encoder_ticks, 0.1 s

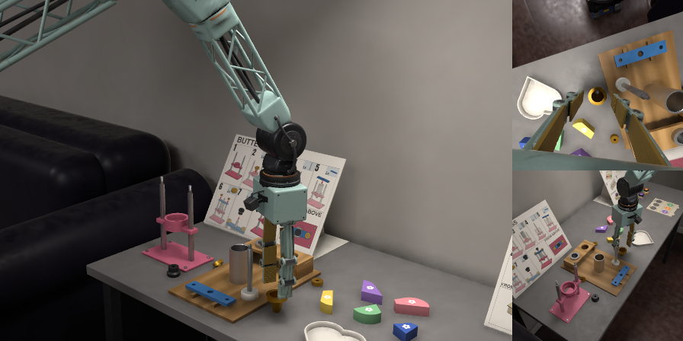R joints 21 56 91 0 32 5, 830 -300 861, 0 0 -100, 43 90 0, 72. Torso joints 223. Camera -228 -1145 1539, 72 62 -29, 66 -75 1
2282,2690,3087,2050,2416,2101,72,223

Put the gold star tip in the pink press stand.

2282,2700,3086,2050,2405,2101,72,223
